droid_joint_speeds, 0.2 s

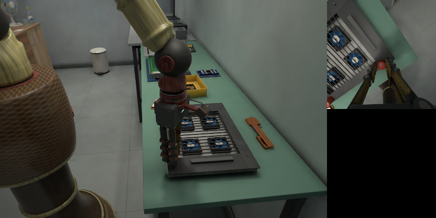R joints 52 29 35 80 0 36 -172, 406 -481 61, 0 0 -100, -87 -50 0, 27. Torso joints 311. Camera 164 -875 493, 41 75 -52, 87 -49 -3

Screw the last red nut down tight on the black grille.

[0.00, 0.02, 0.01, -0.01, 0.00, -0.03, 0.00, 0.83, 0.000]
